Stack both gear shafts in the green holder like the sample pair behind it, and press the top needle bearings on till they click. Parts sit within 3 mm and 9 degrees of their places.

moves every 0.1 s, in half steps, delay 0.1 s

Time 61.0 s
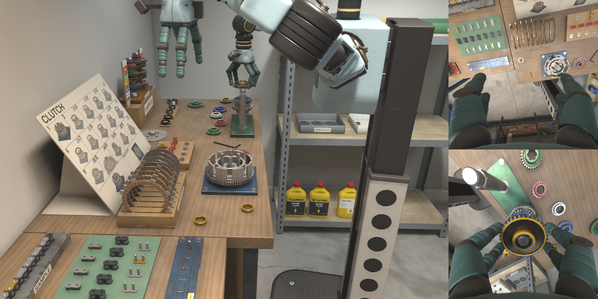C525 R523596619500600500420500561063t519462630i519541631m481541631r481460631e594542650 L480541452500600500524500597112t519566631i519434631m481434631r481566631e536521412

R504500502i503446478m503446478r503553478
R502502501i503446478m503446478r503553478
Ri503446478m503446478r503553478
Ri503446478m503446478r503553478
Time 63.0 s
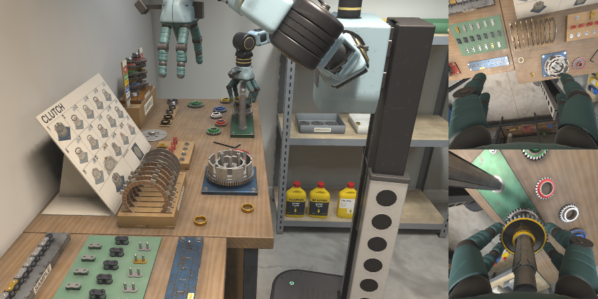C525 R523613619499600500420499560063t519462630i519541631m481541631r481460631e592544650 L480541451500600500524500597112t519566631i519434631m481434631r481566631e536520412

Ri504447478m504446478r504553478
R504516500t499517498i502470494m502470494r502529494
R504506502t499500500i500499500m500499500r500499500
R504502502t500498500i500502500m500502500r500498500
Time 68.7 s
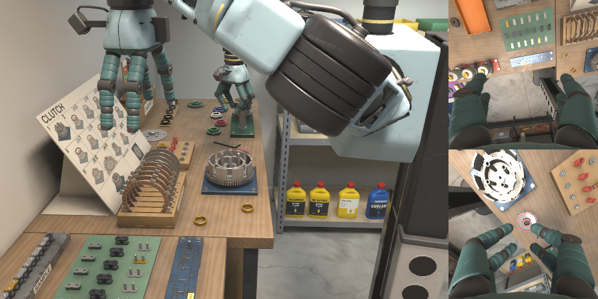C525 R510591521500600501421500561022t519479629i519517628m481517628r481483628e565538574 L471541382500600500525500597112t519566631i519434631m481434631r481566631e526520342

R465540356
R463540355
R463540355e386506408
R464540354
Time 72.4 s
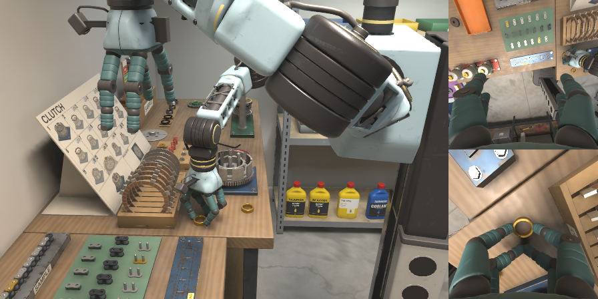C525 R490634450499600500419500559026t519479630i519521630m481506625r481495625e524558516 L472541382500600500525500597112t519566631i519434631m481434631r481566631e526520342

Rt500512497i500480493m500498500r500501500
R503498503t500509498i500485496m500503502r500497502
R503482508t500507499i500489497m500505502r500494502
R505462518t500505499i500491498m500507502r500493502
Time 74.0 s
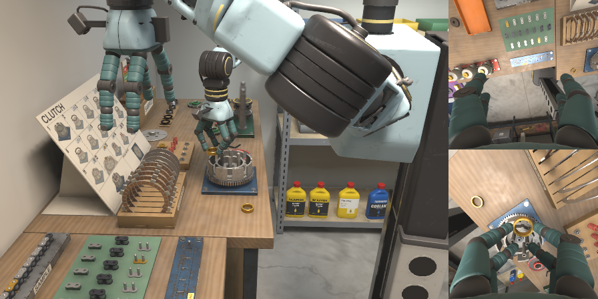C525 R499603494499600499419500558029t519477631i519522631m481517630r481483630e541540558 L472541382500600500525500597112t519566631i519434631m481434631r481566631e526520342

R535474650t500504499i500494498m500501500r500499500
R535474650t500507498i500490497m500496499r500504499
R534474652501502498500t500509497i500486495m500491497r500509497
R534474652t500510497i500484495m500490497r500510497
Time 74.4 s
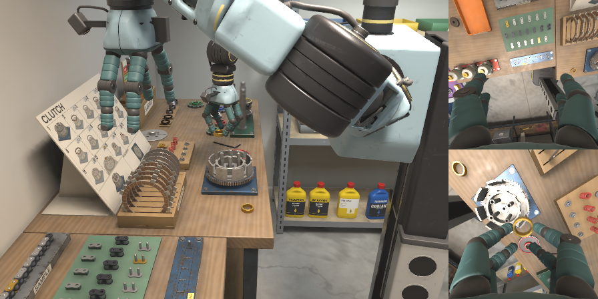C525 R504599519499600499419500559028t519478631i519522631m481513628r481487628e558540571 L472541382500600500525500597112t519566631i519434631m481434631r481566631e526520342

R534474652i500485496m500494498r500506498
R534474652t500508498i500487496m500499500r500501500
R534474652t500506499i500490498m500504502r500496502
R534474652t500504499i500492498m500506502r500494502
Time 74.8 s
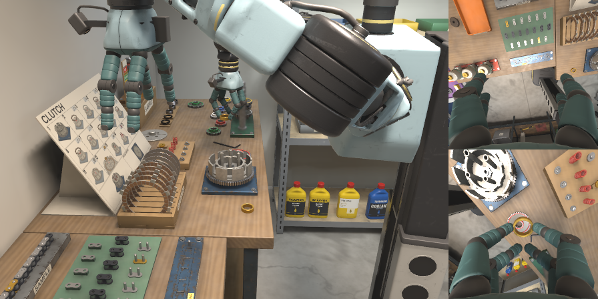C525 R508596539500600499419500559028t519478631i519522631m481510628r481490628e575541577 L472541383500600500525500597112t519566631i519434631m481434631r481566631e526520342

R534472652i500493498m500507502r500493502
R534472652t500503499i500494498
R534472652t500503500i500495499m500504501r500496501
R534474652502502501500t500504499i500493498m500501500r500499500
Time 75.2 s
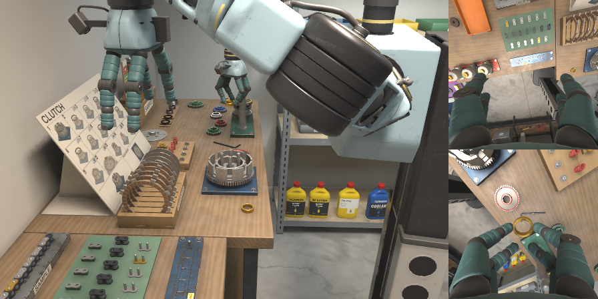C525 R512592561500600499419500559029t519477631i519522631m481516630r481483630e587541579 L472541383500600500525500597112t519566631i519434631m481434631r481566631e526520342

R536476653t500507499i500488497m500495499r500504499
R536478653t500508498r500505498
R536480653
R534486652t500506498i500491497m500500499r500501500
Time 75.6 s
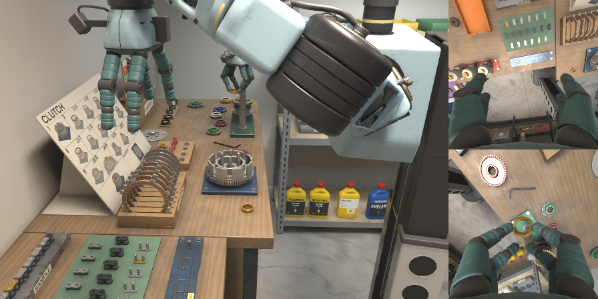C525 R517588584499600498420500560028t519478631i519522631m481513629r481487628e594542579 L472541383500600500525500597112t519566631i519434631m481434631r481566631e526520342

R534490652t500505499i500492498m500503501r500497501
R534494652t500504499i500494498m500505501r500496501e487492500 Le499498502
R535500650t500503500i500494499r500495502e476490500
R534506643i500495499m500504501
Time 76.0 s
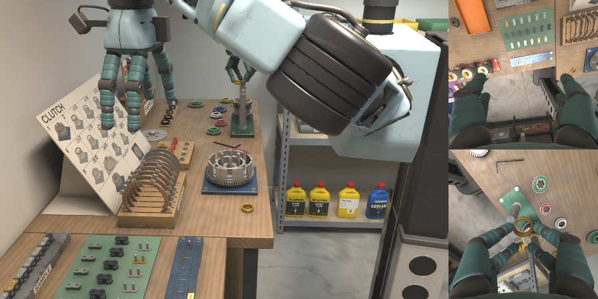C525 R522587607499600498420500560029t519477631i519522631m481516630r481484629e593541579 L472541383500600500525500597112t519566631i519434631m481434631r481566631e526520342

R529514614
R522522581t500503499
R514518546i500495499r500499500
Ri500496499m500501500
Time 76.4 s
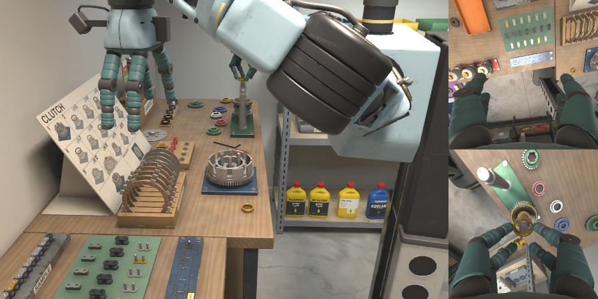C525 R525590622499600498420500560029t519477631i519523631m481518630r481482631e589541579 L472541383500600500525500597112t519566631i519434631m481434631r481566631e526520342

Rt500502499r500498500
Rr500499500
Rt500504499i500493498m500498500r500502499
Rt500507498i500488496m500494498r500507498
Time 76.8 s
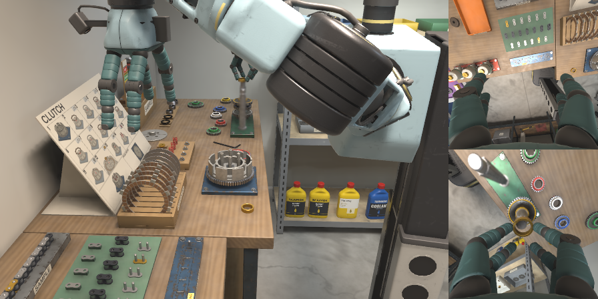C525 R525591623499600499420500560029t519477631i519523631m481519630r481481630e588541579 L472541383500600500525500597112t519566631i519434631m481434631r481566631e527520342

Rt500510497i500484494m500489496r500511496
R503500497503500499500i500485495m500491497r500509497
R505500494505500498500t500509498i500487496m500496499r500504499
R505506494t500507498i500489497m500502501r500498501
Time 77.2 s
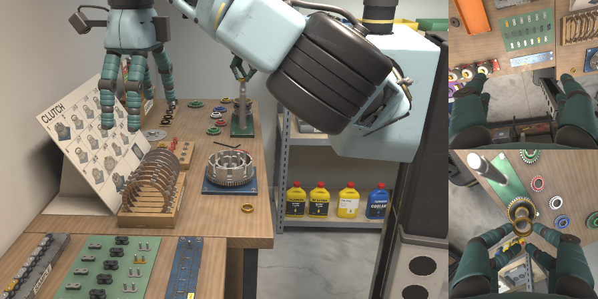C525 R526591623500600500420500560028t519478631i519522631m481509627r481490627e589541579 L472541383500600500525500597112t519566631i519434631m481434631r481566631e526520342

R504512495t500505499i500492498m500505502r500495502
R503518497t500504499i500493498m500506502r500494502
R503520499i500494499m500506502r500494502
R503520499t500503500i500495499
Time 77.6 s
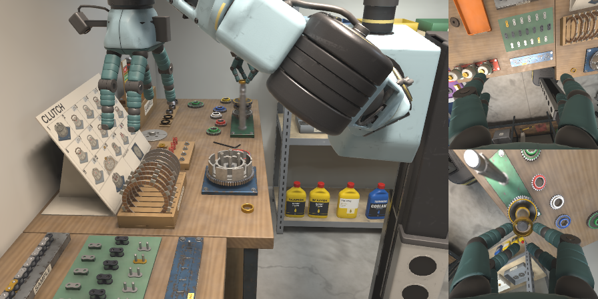C525 R526593623500600502420499560029t519477631i519522631m481515629r481485629e590542579 L472541383500600500525500597112t519566631i519434631m481434631r481566631e526520342

R501516498i500494499
Rt500505499i500492498m500499500r500500499
R500504496t500504499i500493498m500499500r500500499
R502502496i500494498m500501500r500499500
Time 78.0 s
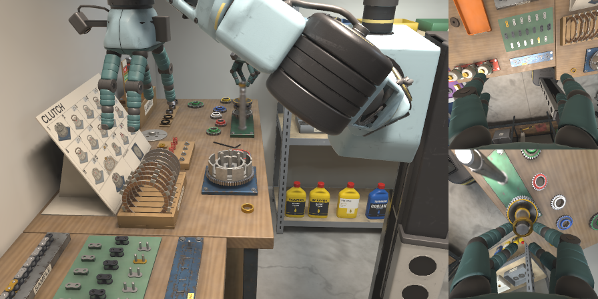C525 R526595623500600502420499560029t519477631i519522631m481516630r481483629e590542579 L472541383500600500525500597112t519566631i519434631m481434631r481566631e526520342

R504502495t500503499i500495499r500498501
R504502500m500503500
Ri500494498m500501500r500500501
R502500501t500505499i500490497m500497499r500503499
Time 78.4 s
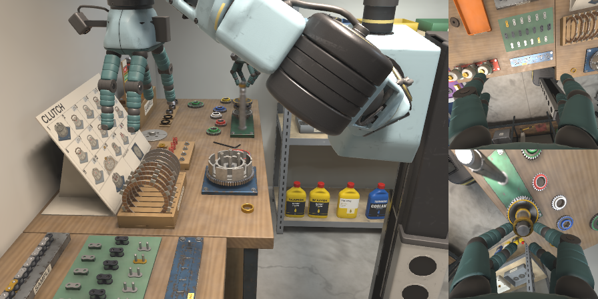C525 R526596623500600502420499560029t519477631i519523631m481518630r481482630e590542579 L472541383500600500525500597112t519566631i519434631m481434631r481566631e526520342

R501502498t500507498i500488496m500494498r500506498
Rt500508498m500494498r500506498
Rt500507498i500489497r500504499
Ri500490498m500499500r500501500
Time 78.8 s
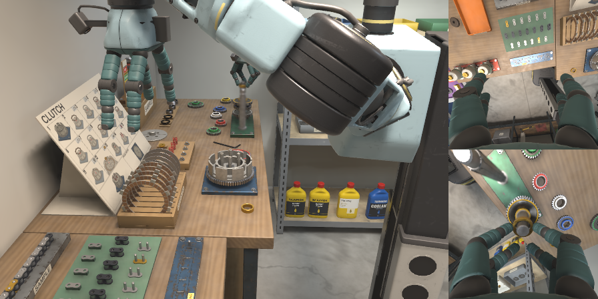C525 R526596623500600502420499560028t519478631i519522631m481513628r481487629e590542579 L472541383500600500525500597112t519566631i519434631m481434631r481566631e526520342

Rt500505499i500492498m500502501r500498501
Rt500504499i500493498m500504501r500496501
Ri500494498m500505501r500495501
R501500498t500503500i500495499m500504502r500495501
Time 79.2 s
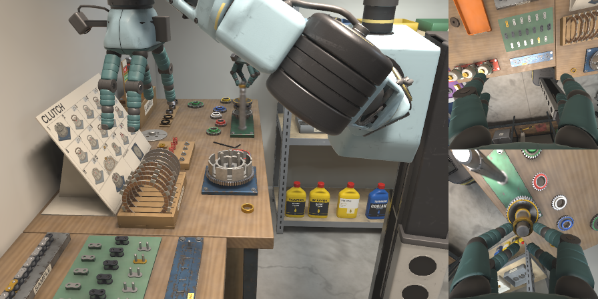C525 R526596623500600502420499560029t519477631i519522631m481515629r481485629e590542579 L472541383500600500525500597112t519566631i519434631m481434631r481566631e526520342

R501510498i500494499m500502501r500498501
R503524499t500506498i500490497m500497499r500503499
R503544499t500506498
R503556499t500505499i500493498m500499500r500501500
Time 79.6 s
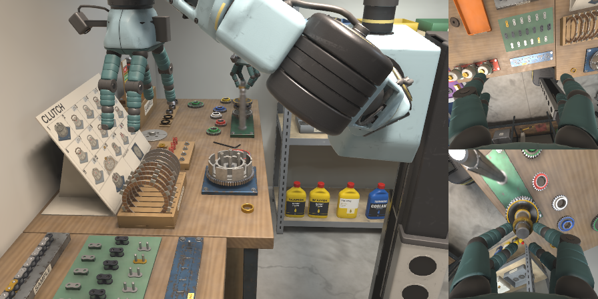C525 R526599623500600502420499560028t519477631i519522631m481515629r481485629e590543579 L472541383500600500525500597112t519566631i519434631m481434631r481566631e526520342

R503558499t500504499
R503550499i500495498r500499500
R503532499t500501500i500498500m500499500
Rt500499500i500501500m500500499
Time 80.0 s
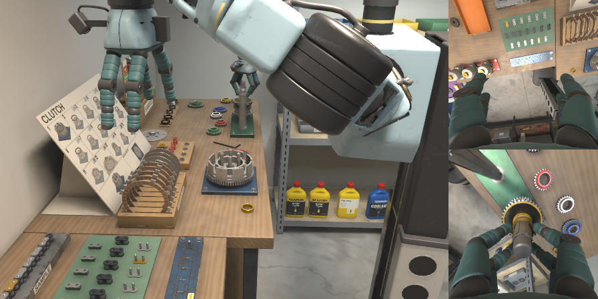C525 R526607623500600501420499560029t519477631i519522631m481516630r481484629e589544579 L472541383500600500525500597112t519566631i519434631m481434631r481566631e526520342

Rt500497500i500503500m500503499r500497500
Rt500495500i500505500m500505500r500495500
Rt500494500i500506500m500510501r500490501
Rt500497500i500504500m500509502r500491501
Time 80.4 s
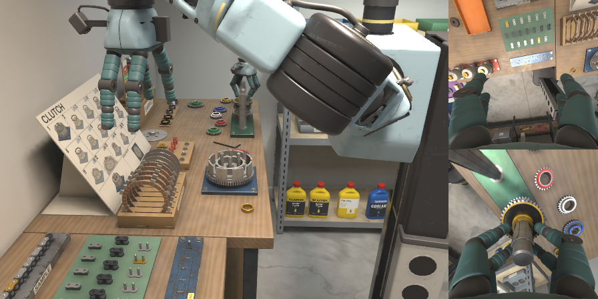C525 R526608623500600502420499560038t519472631i519527631m481520629r481480630e589544579 L472541383500600500525500597112t519566631i519434631m481434631r481566631e526520342

Rm500508502r500493502
Rm500505501r500495501
hold
hold
hold
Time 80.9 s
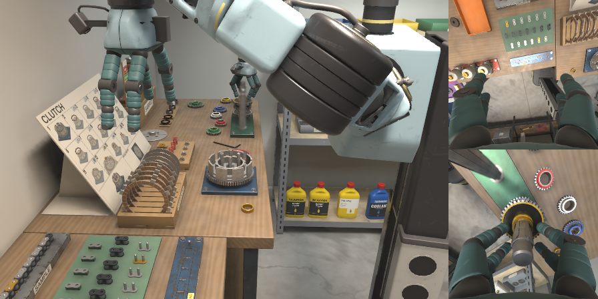C525 R526608623500600502420499560042t519471631i519529631m481528631r481472631e589544579 L472541383500600500525500597112t519566631i519434631m481434631r481566631e526520342

R501480498
R501456498497500501500
R501418498
R503392497
R503390497
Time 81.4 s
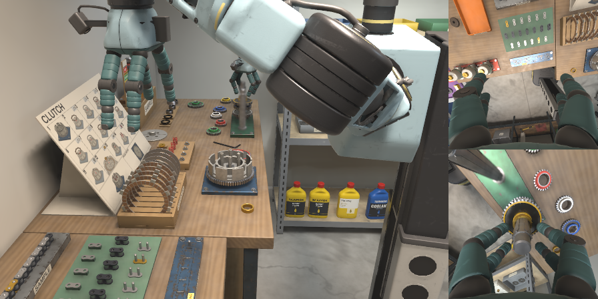C525 R526601623500600501420499560042t519471631i519529631m481528631r481472631e589543579 L472541383500600500525500597112t519566631i519434631m481434631r481566631e526520342

R503406497
R503438497
hold
hold
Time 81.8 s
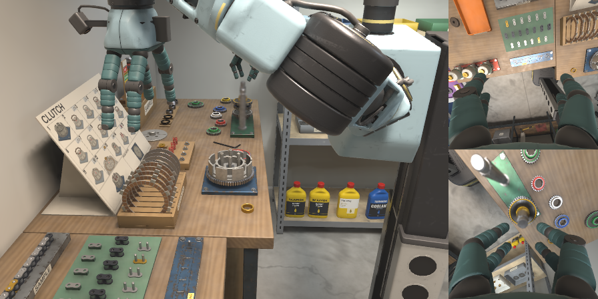C525 R526588623500600500420499560042t519471631i519529631m481528631r481472631e589541579 L472541383500600500525500597112t519566631i519434631m481434631r481566631e526520342

hold
hold
R501498498
B500499500
B500496501
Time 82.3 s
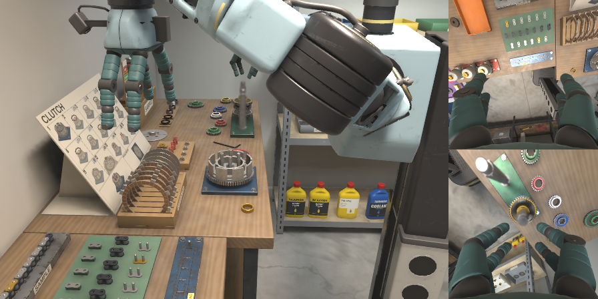C525 R526587623500600500420500560042t519471631i519529631m481528631r481472631e589541579 L472541383500600500525500597112t519566631i519434631m481434631r481566631e527520342

B501489503
B502480505
B503471506
B504464508
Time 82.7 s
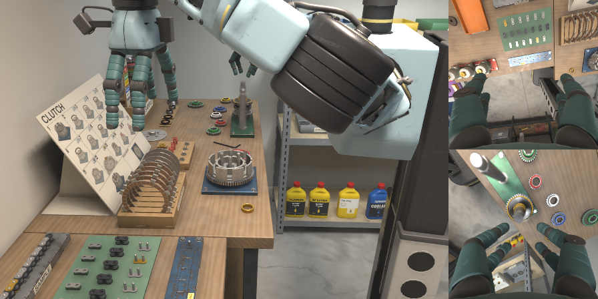C525 R525586628500600501419499559042t519471631i519529631m481528631r481472631e588541586 L473541387500600500524500597112t519566631i519434631m481434631r481566631e529520348

B505457510
B506450512
B506445512
B506441513
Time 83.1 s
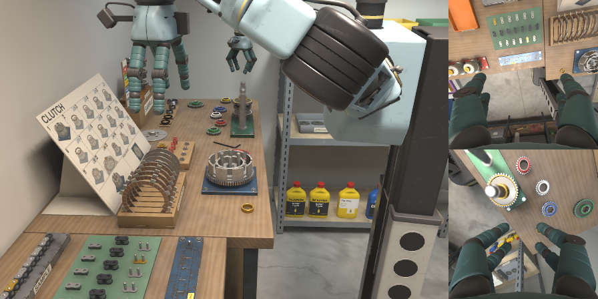C525 R522587646500600501417500556042t519471631i519529631m481528631r481472631e587541606 L478541404500600500521500598112t519566631i519434631m481434631r481566631e535520366

B507437514
B508434516
B508433516
B507433516
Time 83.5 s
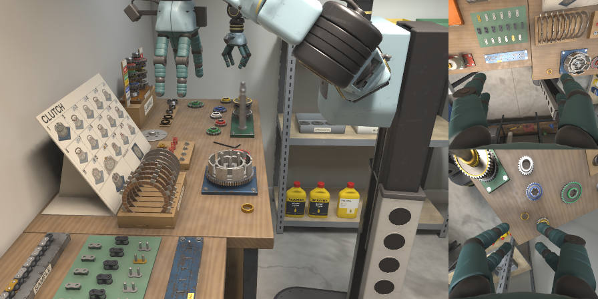C525 R517587670500600500415500553042t519471631i519529631m481528631r481472631e583541632 L484541426500600500517500599112t519566631i519434631m481434631r481566631e542520390

B507434515
B507436515
B507439514
B507443513
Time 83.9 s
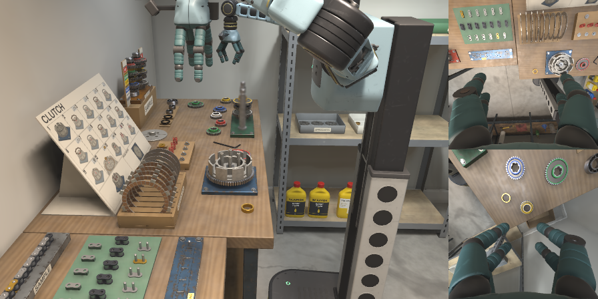C525 R512587693500600500413500549042t519471631i519529631m481528631r481472631e579541658 L489541448500600500513500599112t519566631i519434631m481434631r481566631e548520414

B506448512
B505453511
B504460509
B504468507
